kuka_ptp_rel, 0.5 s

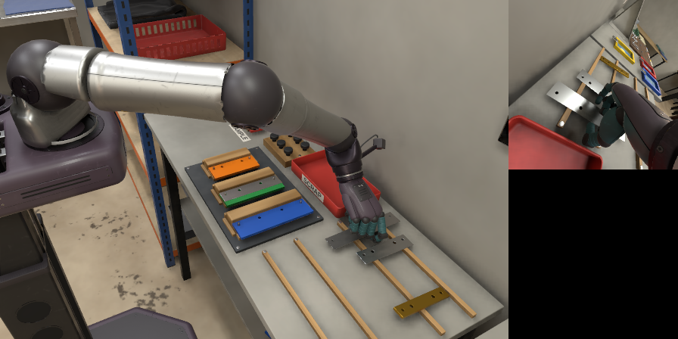R joints 42 88 51 69 72 -73 -53, 604 -248 853, 0 0 -100, 1 -100 0, 25, tips 16 19 106, 17 75 107, 7 43 74, -10 41 66, -22 39 59. Torso joints 839. Base. Camera 76 -731 1552, 36 71 -61, 89 -46 0

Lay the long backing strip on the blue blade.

PTP_REL {A1 0.04, A2 0.00, A3 -0.03, A4 -0.08, A5 0.02, A6 0.07, A7 -0.11}
GRIP(18.2)
SET_thumb({thumb_x 0.3, thumb_y 3.1, thumb_z 0.3})
SET_index({index_x 0.8, index_y -6.8, index_z 0.6})
